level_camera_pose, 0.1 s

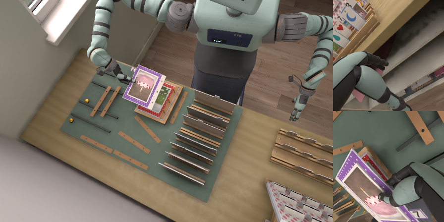R -255 937 535, 91 19 -37, -19 98 3, 0, tips 13 32 104, 17 45 105, 4 44 105. L 520 1111 430, 0 100 1, 26 -1 96, 81, tips 13 10 103, 18 -89 104, 3 -90 105. Base. Camera 1832, -10 92 37, 99 10 0
R436734384591519463481598503000t500500500i500500500m500500500 L630778357500600501526499596081t500500500i500500500m500500500 B500500500

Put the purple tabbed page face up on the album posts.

R437737385590514458487599506000t500511496i500494497m500495498
